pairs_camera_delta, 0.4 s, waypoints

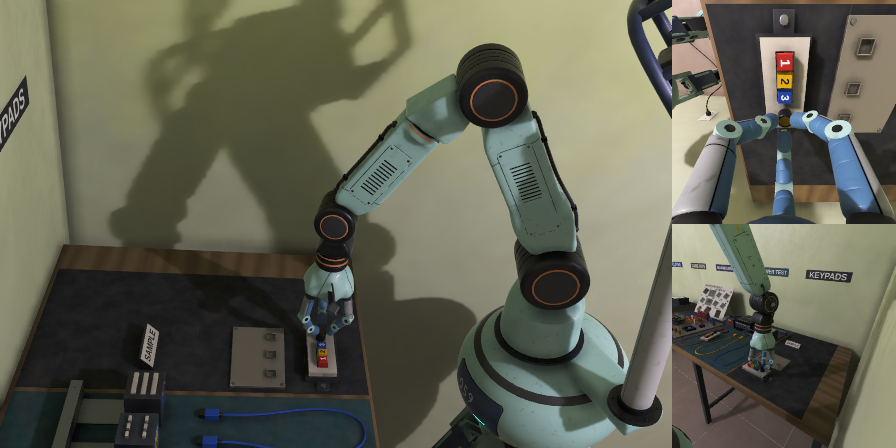R -25 194 1482, -11 83 55, -89 -33 31, 16, tips 0 -16 146, 14 8 146, -13 8 146. Base. Camera 1883, 11 -83 -55

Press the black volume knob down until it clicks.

position x=+1 y=-4 z=-4 grip=-14 thumb thumb_x=+0 thumb_y=+8 thumb_z=+0 index index_x=-6 index_y=-3 index_z=+0 middle middle_x=+6 middle_y=-4 middle_z=+0
